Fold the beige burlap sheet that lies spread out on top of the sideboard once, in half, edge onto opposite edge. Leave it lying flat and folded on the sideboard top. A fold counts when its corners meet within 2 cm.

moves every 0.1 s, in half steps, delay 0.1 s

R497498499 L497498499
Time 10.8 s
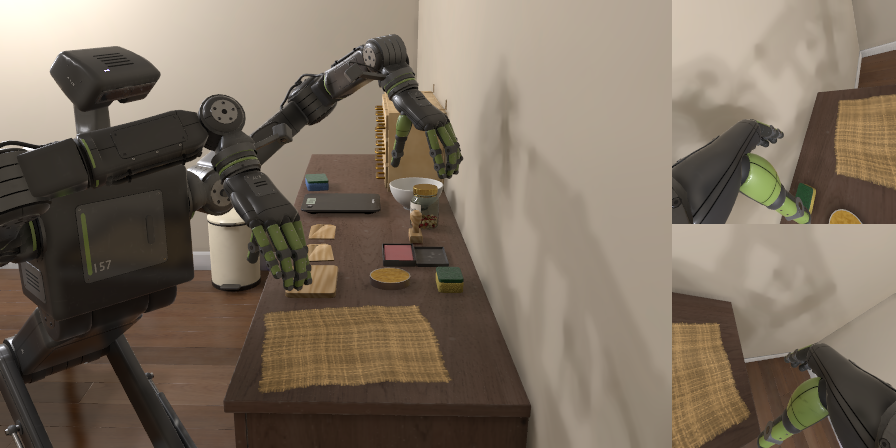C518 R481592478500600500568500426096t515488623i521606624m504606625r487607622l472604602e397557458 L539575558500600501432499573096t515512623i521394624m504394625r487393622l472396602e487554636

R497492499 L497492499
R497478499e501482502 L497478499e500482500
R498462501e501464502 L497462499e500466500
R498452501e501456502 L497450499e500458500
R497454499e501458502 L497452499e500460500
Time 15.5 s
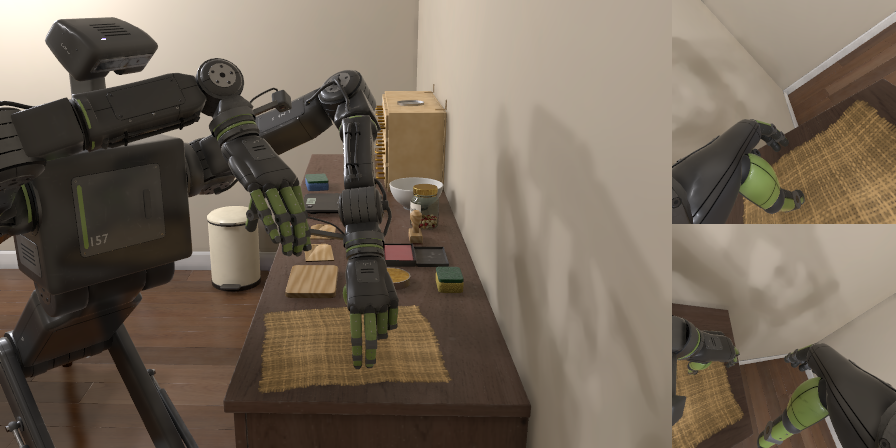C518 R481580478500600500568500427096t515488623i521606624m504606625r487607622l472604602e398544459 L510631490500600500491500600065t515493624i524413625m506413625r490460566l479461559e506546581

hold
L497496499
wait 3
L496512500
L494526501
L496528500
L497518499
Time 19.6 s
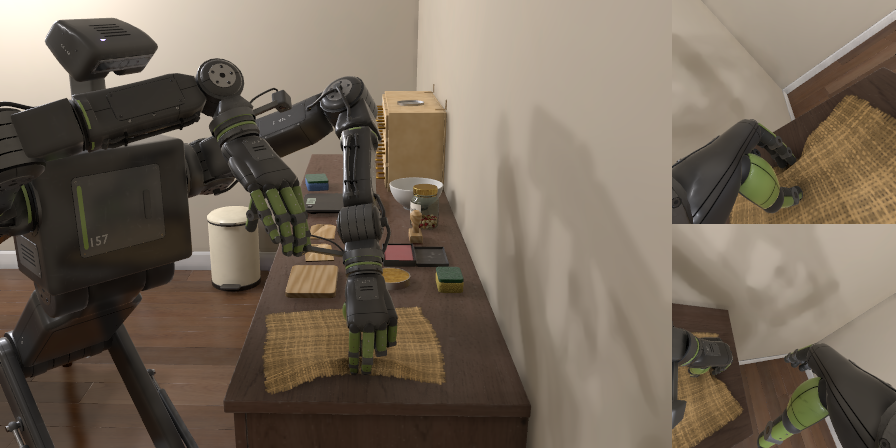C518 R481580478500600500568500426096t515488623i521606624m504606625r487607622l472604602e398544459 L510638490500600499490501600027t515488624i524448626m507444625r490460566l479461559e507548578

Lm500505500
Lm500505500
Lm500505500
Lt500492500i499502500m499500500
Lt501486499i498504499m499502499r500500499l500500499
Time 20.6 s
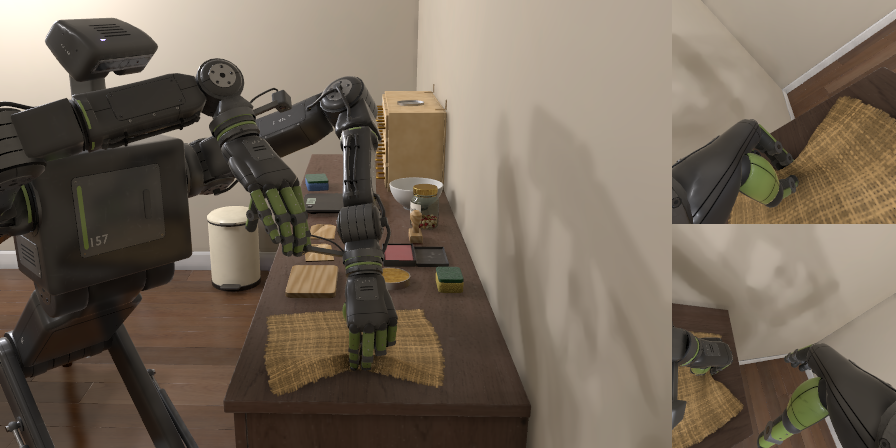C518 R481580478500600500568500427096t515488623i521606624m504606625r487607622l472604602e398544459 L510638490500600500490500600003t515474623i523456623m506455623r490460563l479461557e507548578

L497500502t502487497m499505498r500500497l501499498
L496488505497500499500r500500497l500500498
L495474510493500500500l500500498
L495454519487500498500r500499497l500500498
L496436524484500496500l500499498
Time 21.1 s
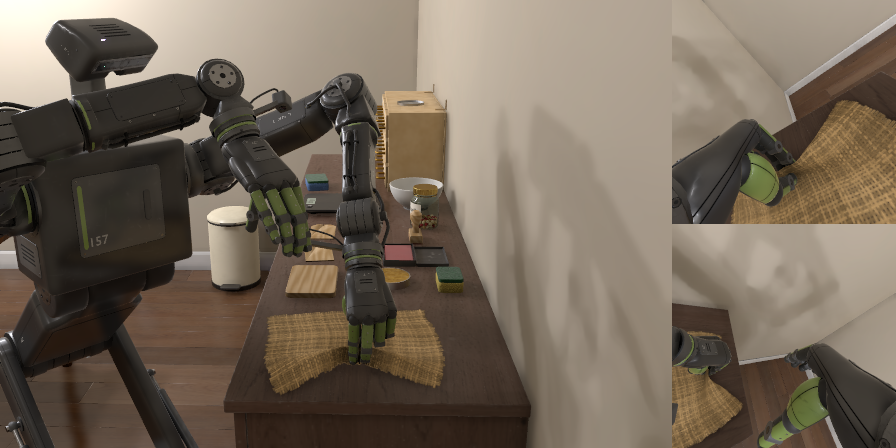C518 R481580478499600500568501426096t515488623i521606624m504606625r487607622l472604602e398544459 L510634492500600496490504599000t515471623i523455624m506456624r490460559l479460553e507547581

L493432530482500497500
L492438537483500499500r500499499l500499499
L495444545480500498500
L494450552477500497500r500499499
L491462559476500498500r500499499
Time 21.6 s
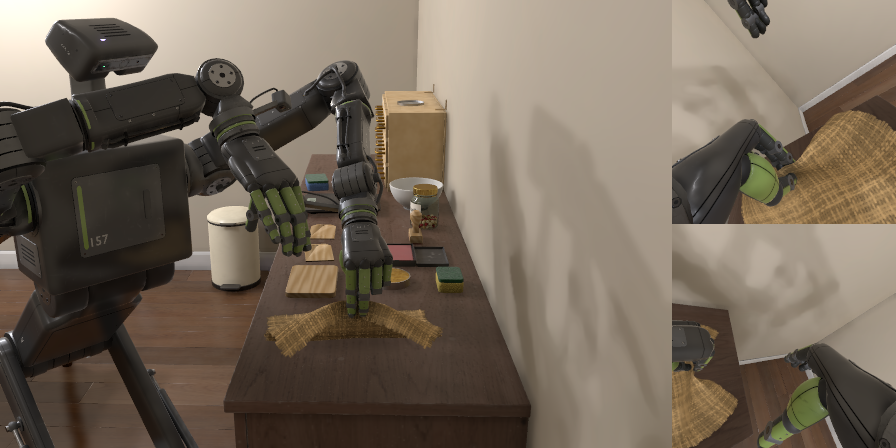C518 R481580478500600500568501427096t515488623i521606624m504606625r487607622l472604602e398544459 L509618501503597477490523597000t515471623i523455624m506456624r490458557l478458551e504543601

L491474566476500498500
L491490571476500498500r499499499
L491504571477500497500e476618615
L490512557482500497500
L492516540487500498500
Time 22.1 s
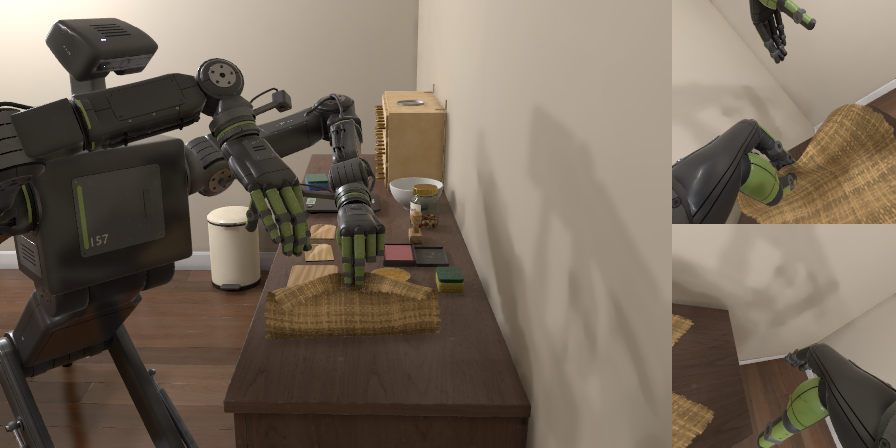C518 R481580478500600500568500427096t515488623i521606624m504606625r487607622l472604602e398544459 L507614518505589456491545589000t515471623i523455624m506456624r490457556l478458551e500563632

R497498499 L491518531490500499500e461662544
L490518534491502501500e449652531
L493520539491500501500e437630524
R496498500 L495518531492500498500
L496510516
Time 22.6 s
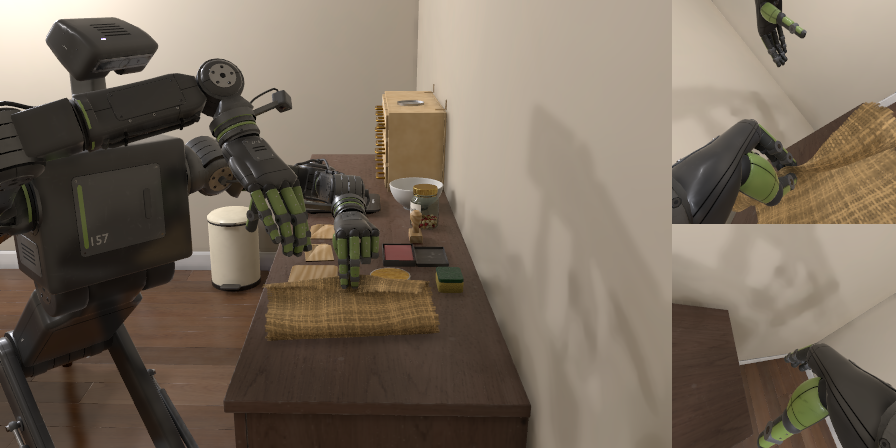C518 R481580478500600500568501426096t515488623i521606624m504606625r487607622l472604602e397544458 L506619527505584446491554584000t515471623i523455624m506456624r489457556l478458551e488603645

L498500504500500500500
hold
hold
hold
hold
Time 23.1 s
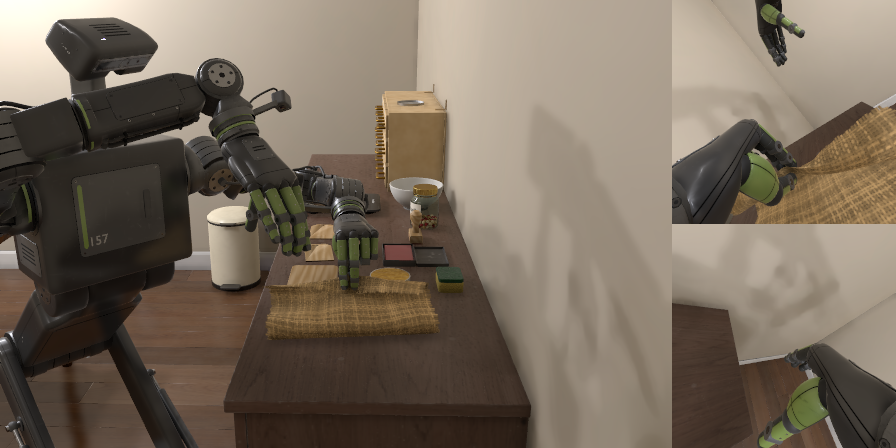C518 R481580478500600500568500427096t515488623i521606624m504606625r487607622l472604602e397544458 L506619529505584446492555583000t515471623i523455624m506456624r489457556l478458551e484608646

hold
hold
L497498499
hold
hold
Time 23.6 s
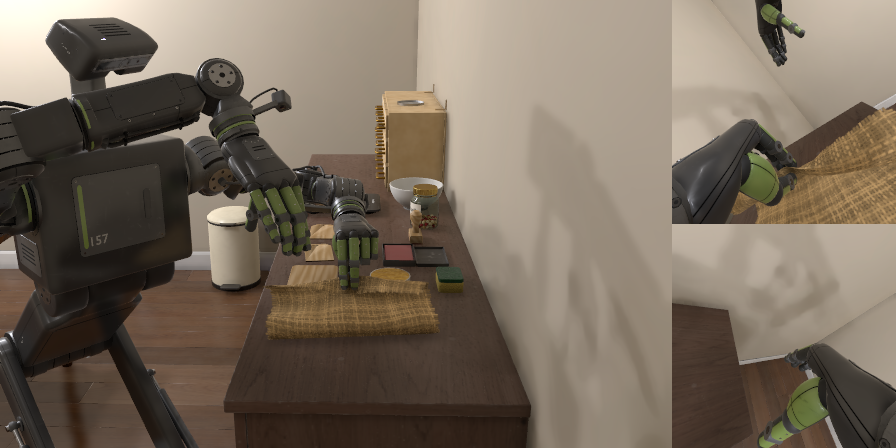C518 R481580478500600500568500427096t515488623i521606624m504606625r487607622l472604602e397544458 L506619529506584446492555583000t515471623i523455624m506456624r489457556l478458551e484608646

hold
hold
hold
hold
hold
L498510515497500499500
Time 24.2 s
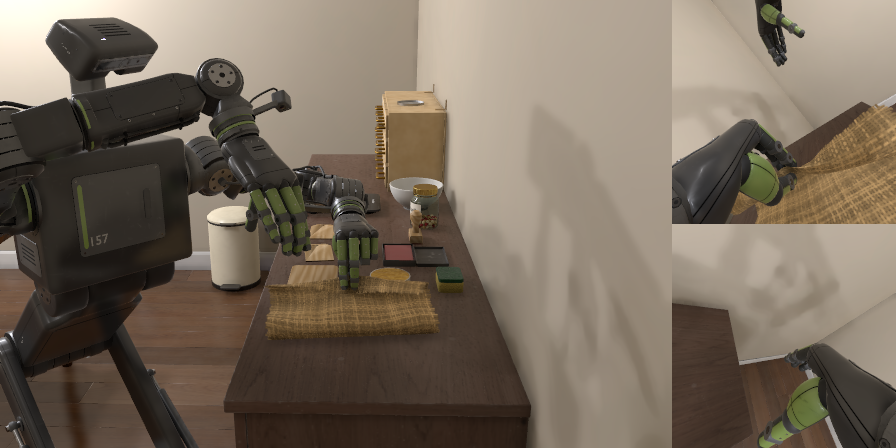C518 R481580478500600500568500426096t515488623i521606624m504606625r487607622l472604602e397544458 L506619529506584446492555583000t515471623i523455624m506456624r489457556l478458551e484608646

L499524529
L497532537497502499500
L498534539497502499500
L500530535497502499500
L499522526498502501500
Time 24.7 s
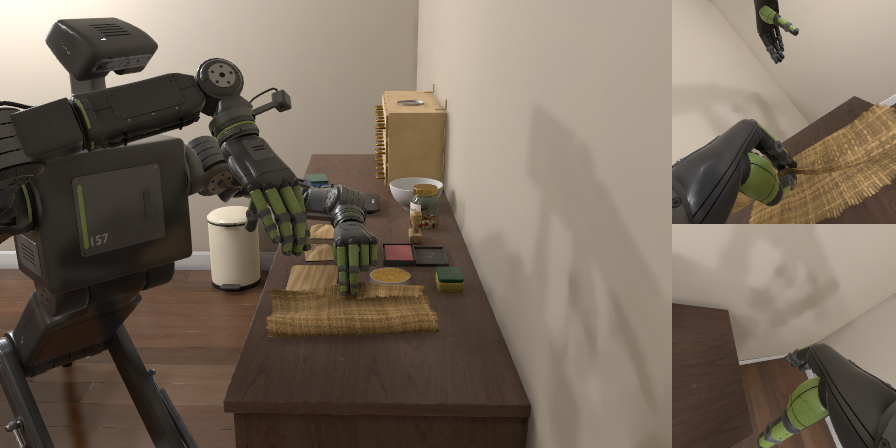C518 R481580478500600500568500427096t515488623i521606624m504606625r487607622l472604602e397544458 L506626536506582443493557582000t515471623i523455624m506456624r489457556l478458551e473617649

L497512514
hold
hold
hold
hold
hold
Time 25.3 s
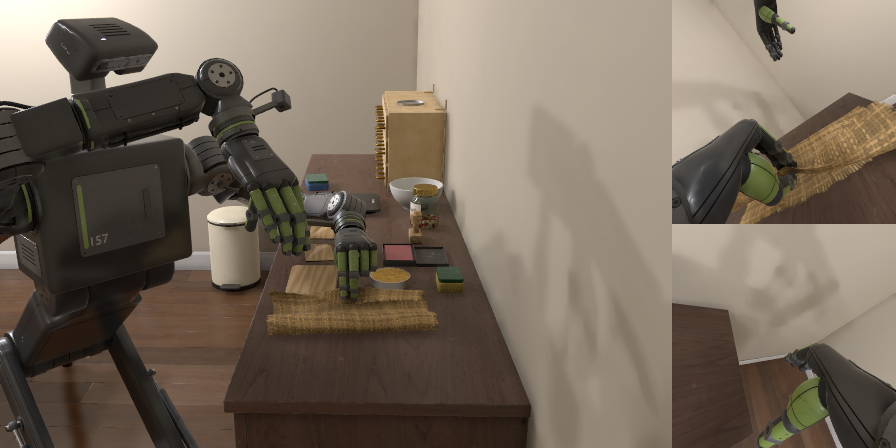C518 R481580478500600500568500426096t515488623i521606624m504606625r487607622l472604602e397544458 L506629540505582443493557582000t515471623i523455624m506456624r489457556l478458551e468620650

hold
Lt501493499i500498501m500497500r500501502l500501501
Lt501500500i502486502m501484501r501502507l501503503
Lt500505501i500478501m501480501r500502506l501502507
Lt500507502i500479501m500481501r500501504
Lm500487501r500500502l500500504
Lt500502500i500494500r500500502
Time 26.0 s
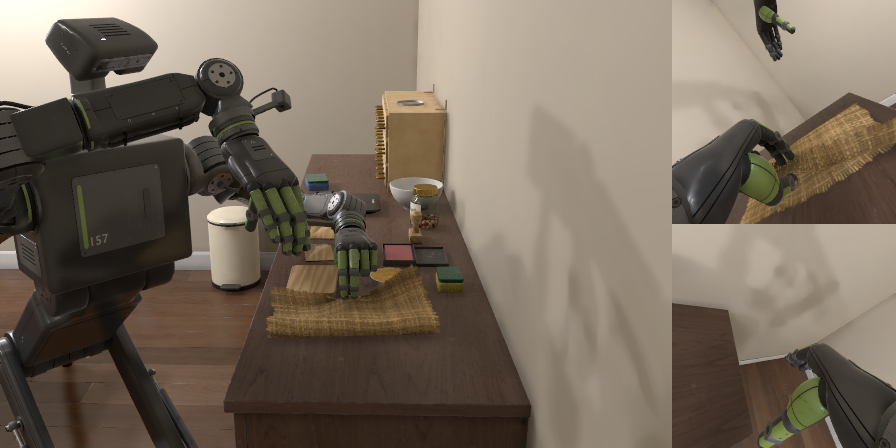C518 R481580478500600500568500426096t515488623i521606624m504606625r487607622l472604602e397544458 L506629540505582443493557582025t515475624i524434626m506435625r490460562l479461558e468620650

Lm500497500r500500502l500500502
Lr500500502
Lr500500502
L498494501502500499500t500506500i500494500m500494500
L497478502514500501500t500518500i500483500m500482500
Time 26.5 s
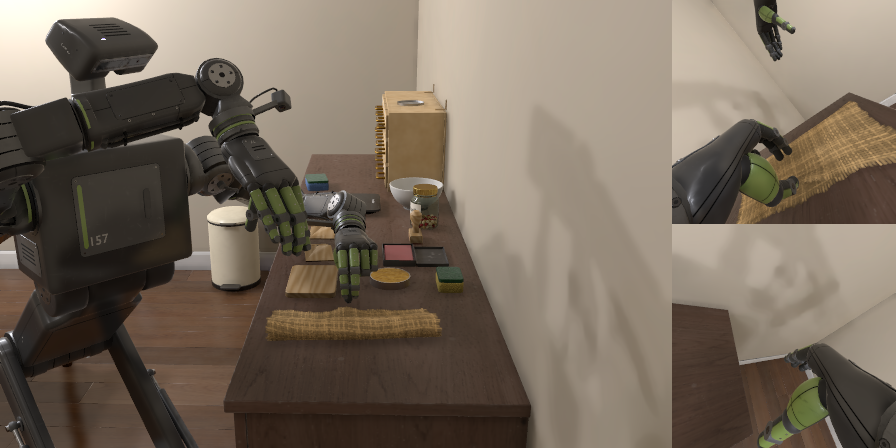C518 R481580478500600500568500426096t515488623i521606624m504606625r487607622l472604602e397544458 L506629540505582443493557582030t515476624i524430625m506430625r490460565l478461560e468620650

L497460502527500502500t500506500i500495500m500495500r500500501
L499448498533500504500t500513500i500488500m500488500
L506442491534500503500t500514500i500487500m500487500
L520444483534500503500t500514500
L533452478534500503500
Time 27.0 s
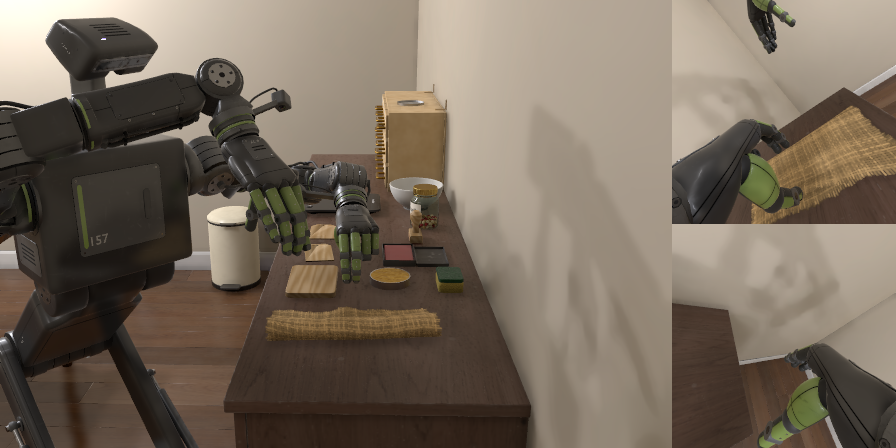C518 R481580478500600500568500426096t515488623i521606624m504606625r487607622l472604602e397544458 L507620540503593463492537593064t515492624i524414626m506414626r490460566l478461560e483603649

L550466470532500502500
L566484467527500502500
L576500468523500503500e541388436
L577514472520500502500e535420430
L564520478516500500500
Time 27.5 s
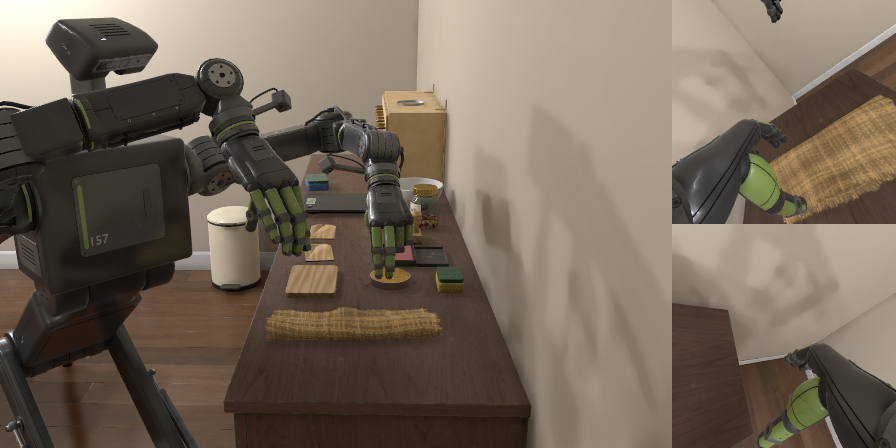C518 R481580478500600500568500426096t515488623i521606624m504606625r487607622l472604602e397544458 L524614533500600493492507599080t515501624i524406626m506406625r490460566l478461560e502565630

L548516483511500498500
L524508493
hold
hold
hold
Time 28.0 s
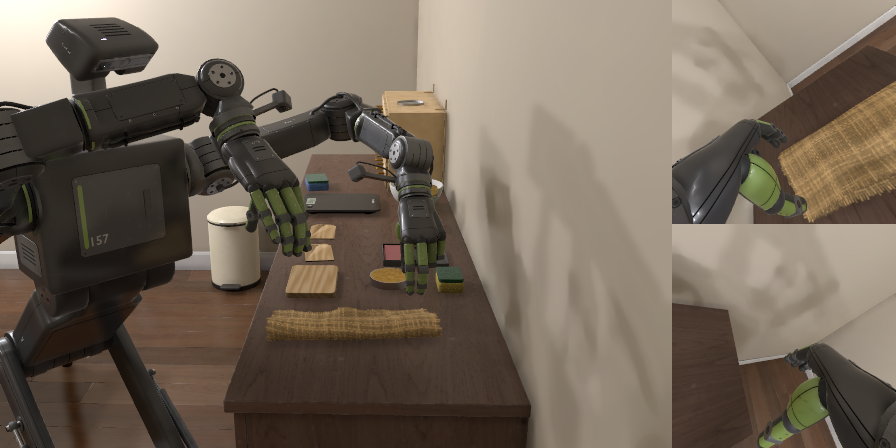C518 R481580478499600500568501426096t515488623i521606624m504606625r487607622l472604602e397544458 L533618531500600500492500600080t515501624i524406626m506406625r490460566l478461560e504561624

L497498499
hold
L487500498502500499500t500487500i500511500m500512500
L469502500
L455504499t500488500i500510500m500512500
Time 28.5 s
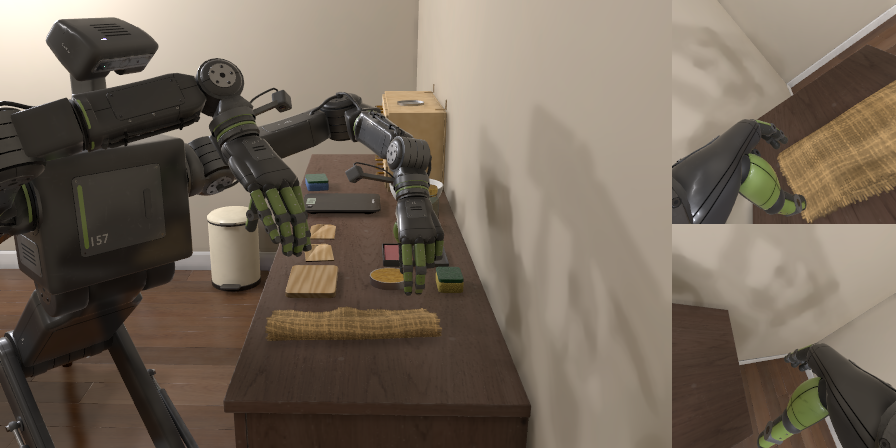C518 R481580478499600500568501426096t515488623i521606624m504606625r487607622l472604602e397544458 L532618531500600500492500600069t515495624i524412626m506411626r490460566l478461560e504561624

L450506498t500489500i500511500m500512500
L449506496t500490500i500512500m500512500
L449508496t500490500i500512500m500512500
L449508496t500491500i500514500m500513500
L450508498t500491500i500507500m500506500
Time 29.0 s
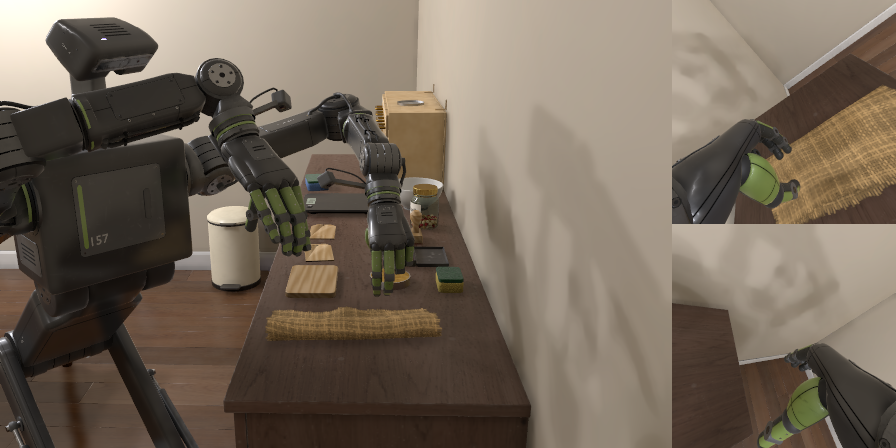C518 R481580478500600500568501426096t515488623i521606624m504606625r487607622l472604602e397544458 L518621530500600500492500600034t515479624i524429626m506430626r490460566l478461560e503562627

L448508499t500491500i499507500m500506500
L447506497t500498499i499504499m500503499r500500499
L449506496t501494498i499507498m500506498r500500498l501500498
L450508498t500499499i500502499m500501499r500501500l501500500
L450508498t500494499i500503499m500502499r500500499l500500499
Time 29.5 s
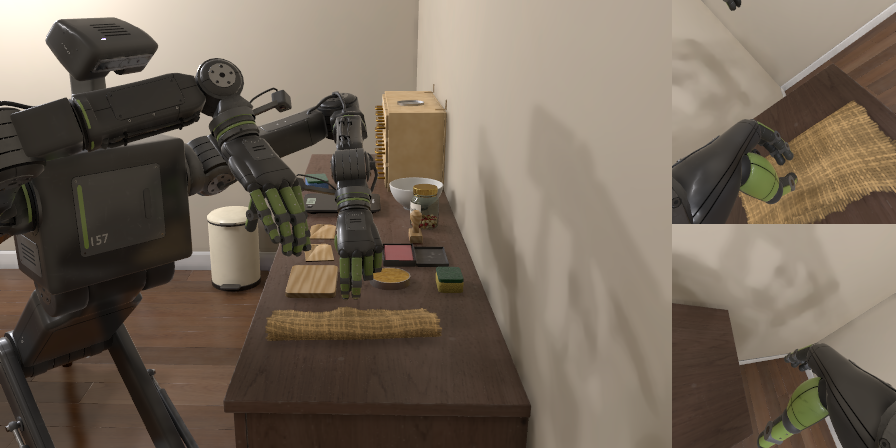C518 R481580478500600500568501426096t515488623i521606624m504606625r487607622l472604602e397544458 L504623529500600500492500600013t515469623i523441624m506440624r490460565l479461559e502561628

L449506496t501491498i500504499m500503499r500500497l500500497
L447506497t501489497m500505498r500500497l501500497
L447508497t500503501i500496501m500498501r500500502l500500501
L450508498t499504502i500497501m500498501r500500503e504496488
L451508497t499508503i500495501m500496502r500500502l500500502e506494487
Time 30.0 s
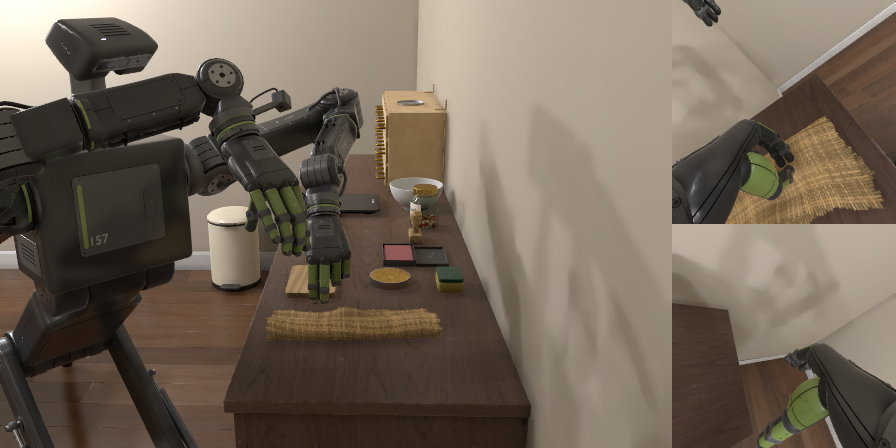C518 R481580478500600500568501426096t515488623i521606624m504606625r487607622l472604602e397544458 L490626529500600500492500600010t516465623i523440625m506440624r490460565l479461558e503559625

L463516497m500498501r500500501l500500501e508498486
L483528499
L496538500
R498498501 L498542501
L499532494
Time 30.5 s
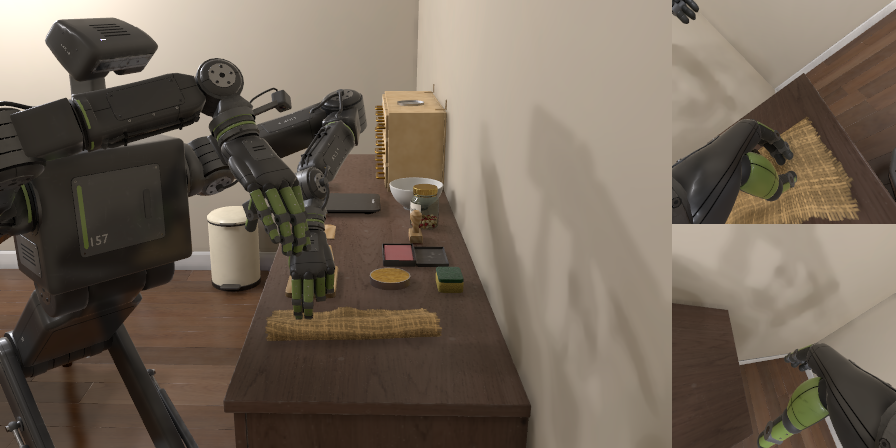C518 R481580478500600500568500426096t515488623i521606624m504606625r487607622l472604602e397544459 L486633528500600500492500600015t515468624i523438625m506438625r490460566l478461559e505559622

L500512484
L501500478
L500498477
L497496476
L500496477
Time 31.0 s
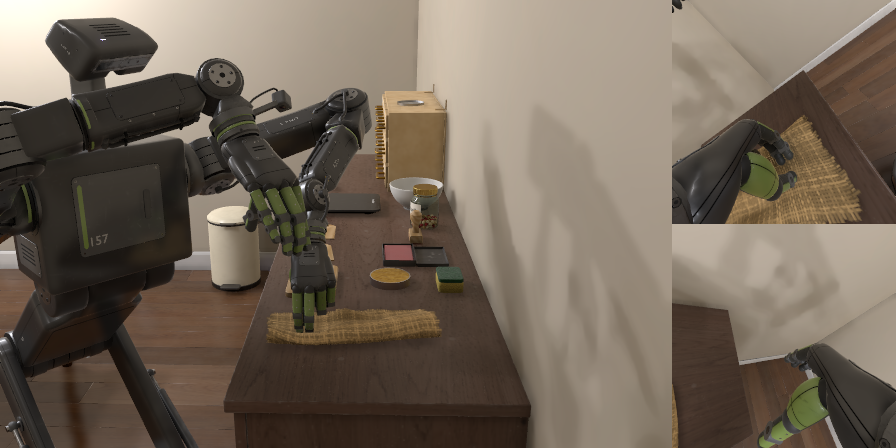C518 R481580478500600500568500426096t515488623i521606624m504606625r487607622l472604602e398544459 L486636524500600500492500600015t515468624i523438625m506438625r490460566l478461559e507558615

L499488482
L498470492
L497454499
L497452502
L516460504t500512500i500488500m500488500
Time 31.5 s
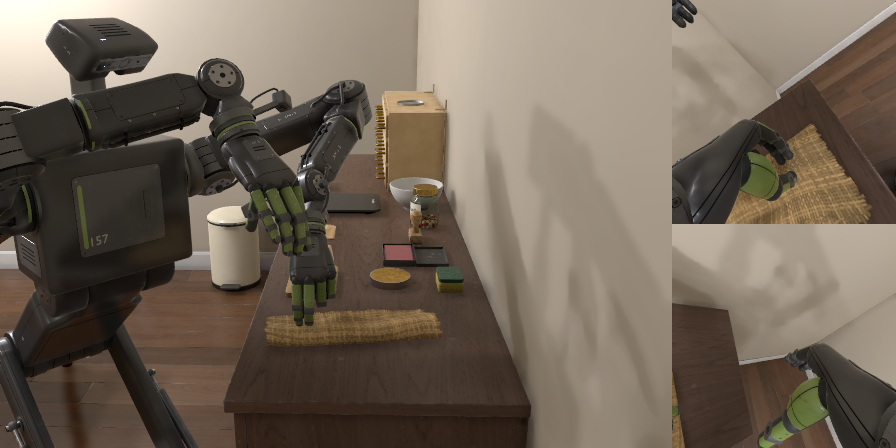C518 R481580478500600500568501426096t515488623i521606624m504606625r487607622l472604602e398544459 L486630521500600500492500600015t515468624i523438625m506438625r490460566l478461559e507553612

L553472510t500524500i500476500m500478500
L579478518t500531500i500470501m500473501e493528546
L591480522i500478500m500478500
L593480523
L592480521
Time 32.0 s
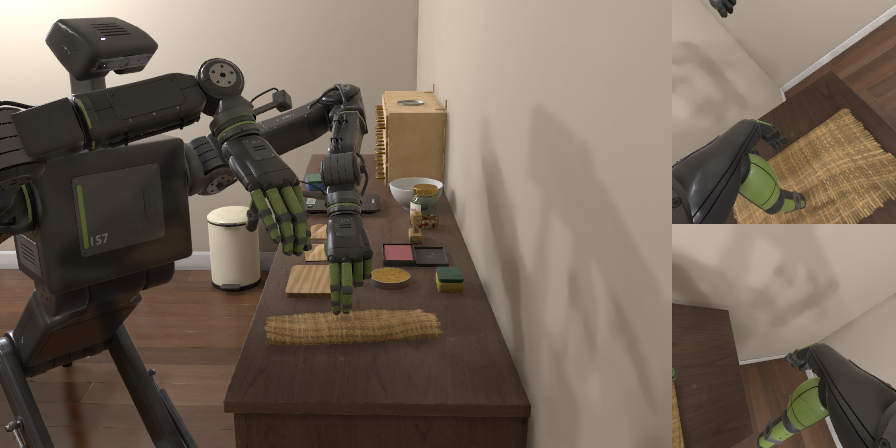C518 R481580479499600500568500427096t515488623i521606624m504606625r487607622l472604602e398544459 L507623525500600500492500600078t515500625i523406625m506408626r490460566l478461559e504557623

L590480521t500501500
L591480522
L585480521
L569484517
L543490509
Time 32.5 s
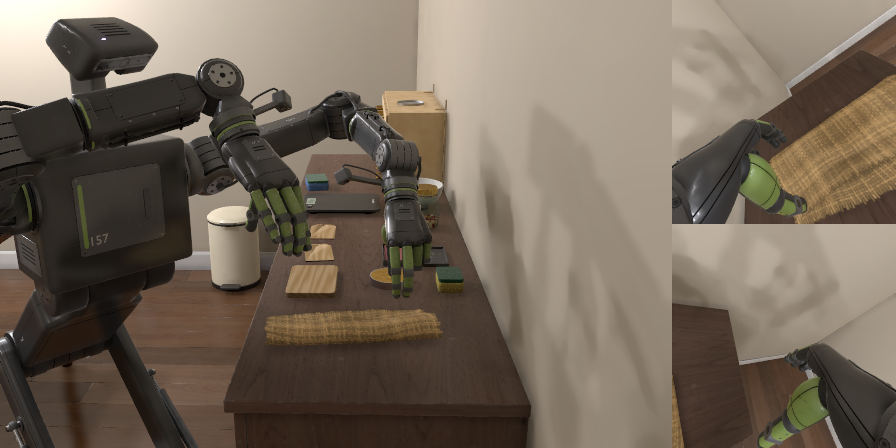C518 R481580478500600500568501426096t515488623i521606624m504606625r487607622l472604602e397544458 L529619530500600500492500600080t515501624i523406625m506406625r490460566l478461559e504560625

L516494504
hold
hold
hold
hold
L499516494
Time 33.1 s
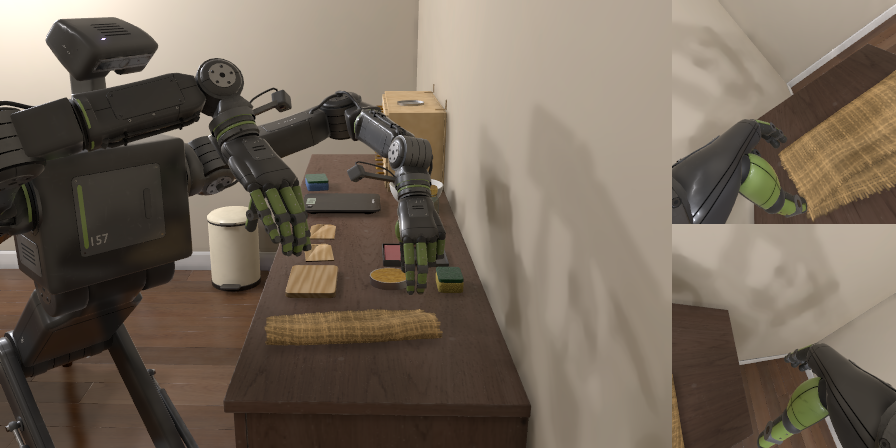C518 R481580478500600500568500426096t515488623i521606624m504606625r487607622l472604602e397544458 L533618531500600500492500600080t515501624i523406625m506406625r490460566l478461559e504560624

L499534487
L499544487
L498548489
L497550495
L497548499
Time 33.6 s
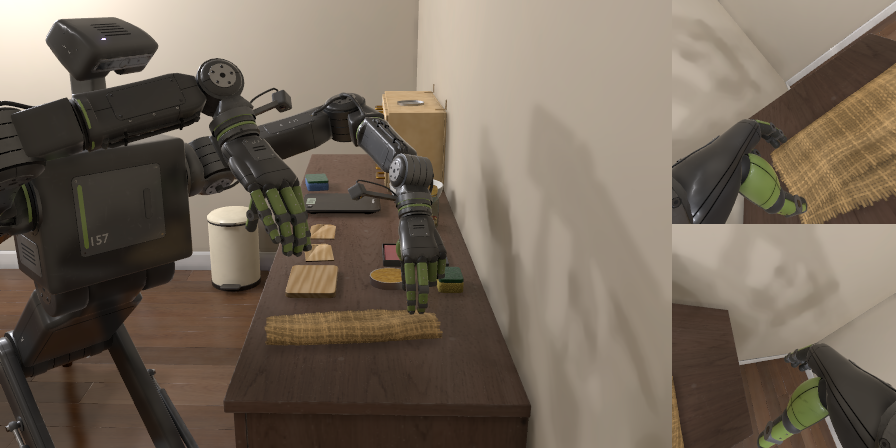C518 R481580478500600500568501426096t515488623i521606624m504606625r487607622l472604602e397544458 L533629528500600500492500600080t515501624i523406625m506406625r490460566l478461559e506562619

L498540501
L498534501
L497520499
L496500500
L488464500e493480504
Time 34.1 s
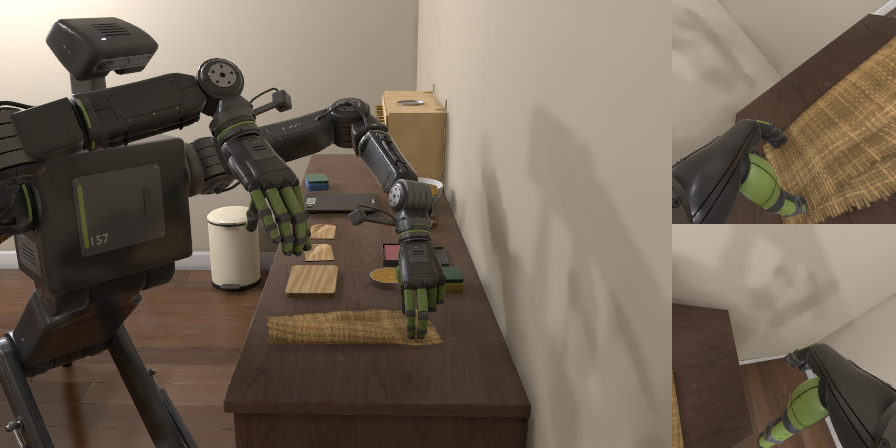C518 R481580478500600500568500427096t515488623i521606624m504606625r487607622l472604602e397544458 L534638528500600500492500600080t515501624i523406625m506406625r490460566l478461559e507563618

L476432498
L443430495
L411454493
L399486491
L403512491
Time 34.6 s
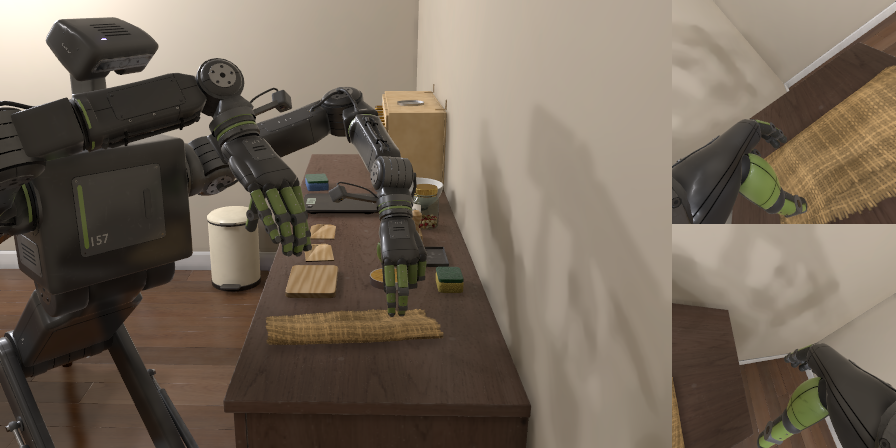C518 R481580478500600500568501427096t515488623i521606624m504606625r487607622l472604602e397544458 L520625527501600500492500600080t515501624i523406625m506406625r490460566l478461559e503556622

L431538495
L466554497
L487550498
L495538499
L497520499
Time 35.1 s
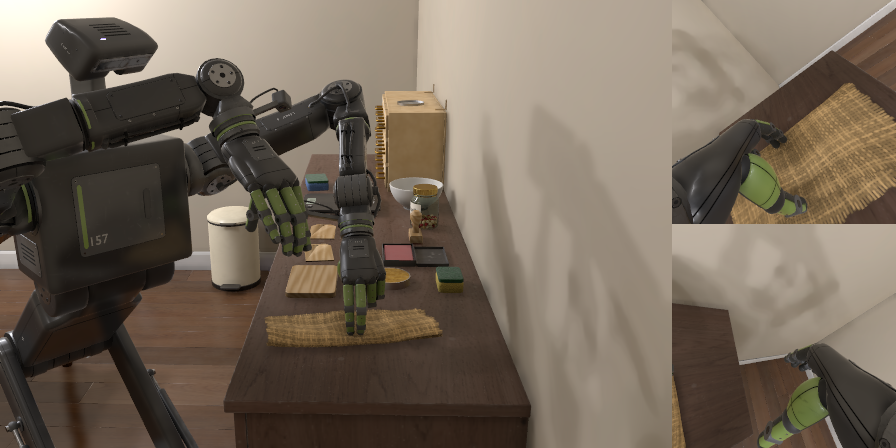C518 R481580478499600500568501427096t515488623i521606624m504606625r487607622l472604602e398544459 L507635526500600500492500600080t515501624i523406625m506406625r490460566l478461559e505554618

L497500502
L492466502
L478434499
L443432495
L410454491
